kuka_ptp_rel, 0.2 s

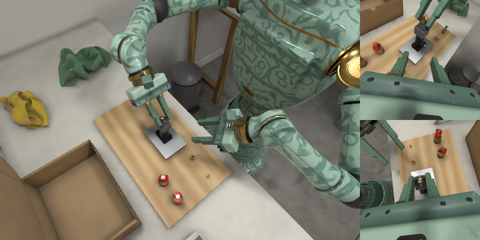R joints 95 22 -74 76 -96 85 -69, 573 7 154, -5 65 -76, 100 8 1, 25. L joints 56 46 -41 129 -139 75 -9, 503 94 138, 49 -66 -57, -80 -60 0, 50. Torso joints 259. Base. Camera 729 306 697, -31 -42 -85, -83 56 2

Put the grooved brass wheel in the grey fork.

R: PTP_REL {A1 -0.05, A2 0.03, A3 0.00, A4 0.04, A5 0.01, A6 -0.01, A7 -0.01}
R: GRIP(40.0)
